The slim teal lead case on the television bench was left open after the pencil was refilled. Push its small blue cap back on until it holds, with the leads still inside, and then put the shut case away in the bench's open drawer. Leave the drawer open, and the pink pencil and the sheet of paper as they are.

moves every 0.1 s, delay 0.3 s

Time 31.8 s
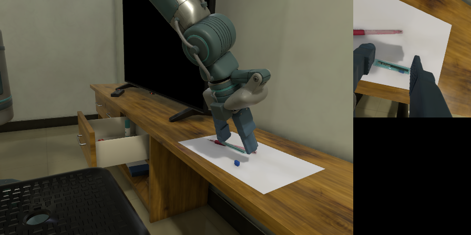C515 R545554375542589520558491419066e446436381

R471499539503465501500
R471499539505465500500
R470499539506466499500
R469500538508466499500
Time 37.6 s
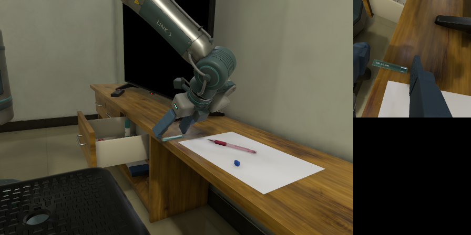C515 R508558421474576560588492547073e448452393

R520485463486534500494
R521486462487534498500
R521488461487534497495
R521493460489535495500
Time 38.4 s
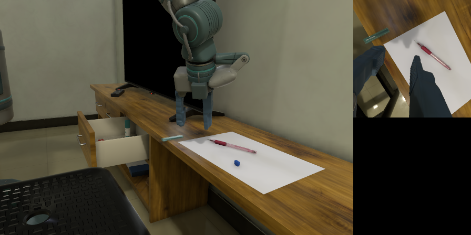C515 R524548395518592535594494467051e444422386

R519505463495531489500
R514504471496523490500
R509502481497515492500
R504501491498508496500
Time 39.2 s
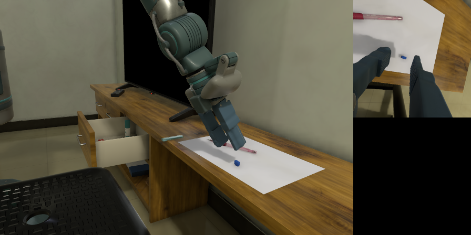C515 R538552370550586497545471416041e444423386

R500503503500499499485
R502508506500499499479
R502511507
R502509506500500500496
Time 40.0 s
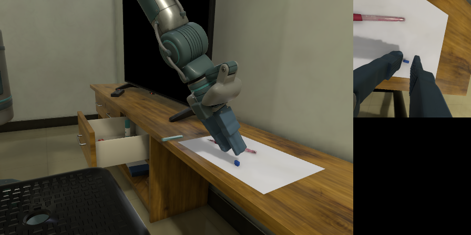C515 R539556372551586496545470416019e446427387

R502504499
hold
hold
hold
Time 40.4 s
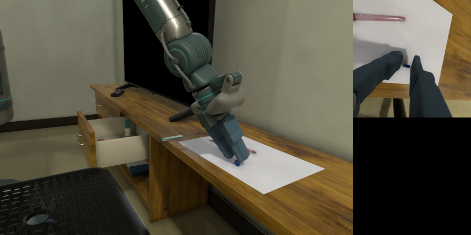C515 R542560372550586496545470416019e447432387

R499498500
hold
hold
hold
R499500500
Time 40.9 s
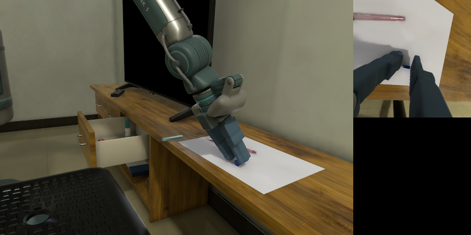C515 R542561373550586496545470416019e447433387

R500500500
R500501500
R500501499
hold
R500501500
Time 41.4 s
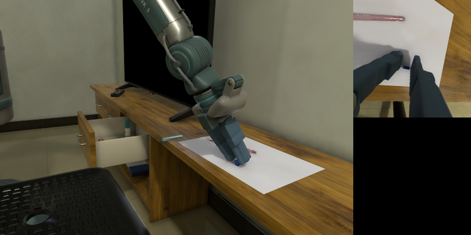C515 R543561373551586496545470416019e447434387

R500501500
R500501500
R498499500
R498499500
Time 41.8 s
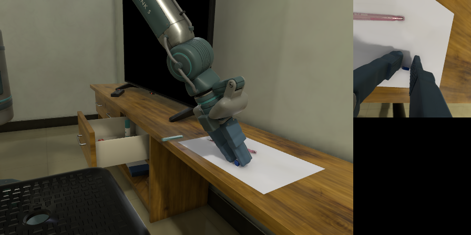C515 R543562372551586496545470416018e447435387

hold
hold
hold
hold
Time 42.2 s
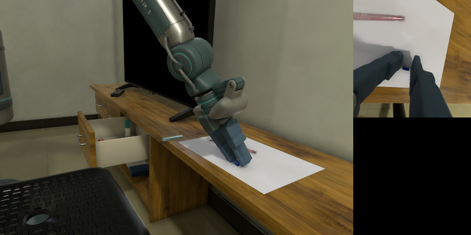C515 R543562372550586496545470416019e447435387

R499501500500500500497
R499501501
hold
R499501500
R499501500499500500494
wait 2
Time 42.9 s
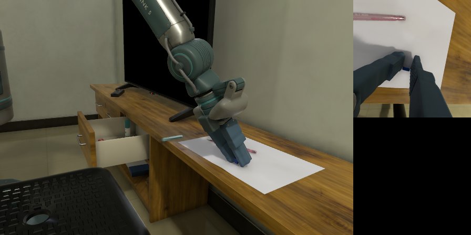C515 R543562373550586497545471416015e447436387

hold
R498497501
R497493504500500499500
R493486514498500498500
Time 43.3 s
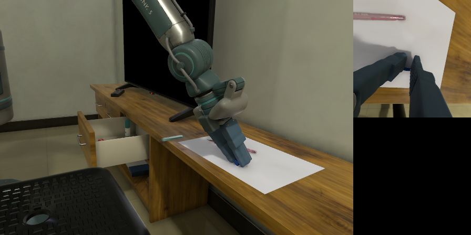C515 R543562373550586496545470416012e447436388

R488481523496500497500
R485482528496500496500
R484487527496501496500
R485490526496500496500
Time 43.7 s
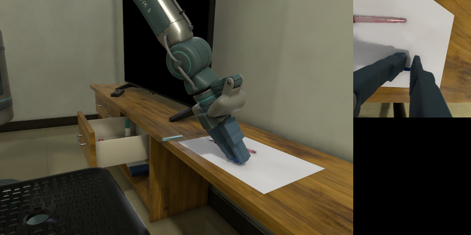C515 R542560375551586495545469416012e447432389

R485490526496500496500
R484491529494500496500
R482493534490500498500
R482496532487501502500
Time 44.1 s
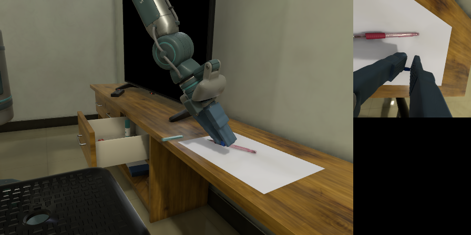C515 R536555386556582490542461418012e446422398

R483500528486502507500
R483503524488502511500
R483505524490502514500
R483504523494503515500
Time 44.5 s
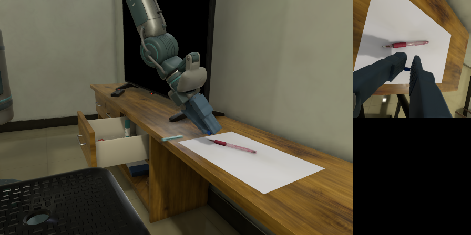C515 R529552398558579480541450424012e445417410

R483505525498503517500
R482505525503503518500
R482507526508502519500
R485508522511501516500
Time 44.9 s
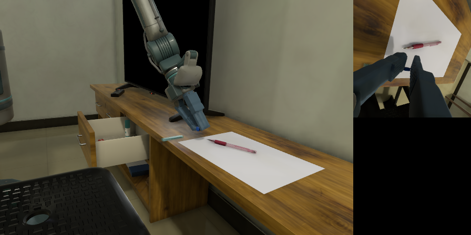C515 R523554407544583466548446430012e445419422

R491511516511501512500
R495511508508501507500
R498509502504500503500
R499505499
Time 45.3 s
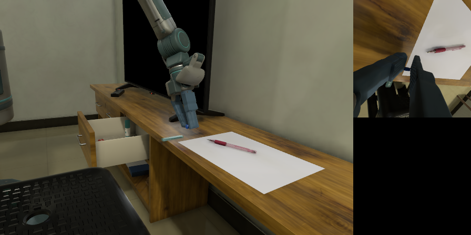C515 R516557418522593471557464426012e445421425

hold
hold
hold
R499499499
